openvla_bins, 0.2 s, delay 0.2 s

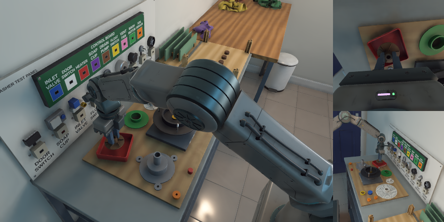R -185 94 779, -5 72 69, 44 -61 66, 21. Base. Camera 1527, 4 -72 -69

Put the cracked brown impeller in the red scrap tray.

127 139 139 128 128 128 0 128 128 128
